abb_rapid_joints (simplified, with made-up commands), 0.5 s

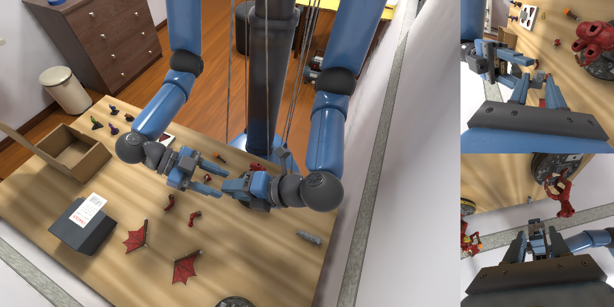R joints 4 12 84 66 -95 -80, 510 -40 177, 1 91 -42, -99 5 9, 47. L joints -5 17 80 55 -97 11, 515 -7 166, -12 -81 -58, -4 59 -81, 35. Torso joints 741. Base. Camera 750 66 687, -54 -17 -83, -23 97 -4
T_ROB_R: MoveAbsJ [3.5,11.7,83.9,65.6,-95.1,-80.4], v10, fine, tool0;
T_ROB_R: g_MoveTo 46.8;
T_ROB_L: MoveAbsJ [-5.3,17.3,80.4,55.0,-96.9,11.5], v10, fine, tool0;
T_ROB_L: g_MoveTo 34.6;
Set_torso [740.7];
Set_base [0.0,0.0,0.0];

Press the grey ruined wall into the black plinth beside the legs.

T_ROB_R: MoveAbsJ [1.5,11.5,82.7,65.6,-92.4,-80.3], v40, fine, tool0;
T_ROB_L: g_MoveTo 24.6;
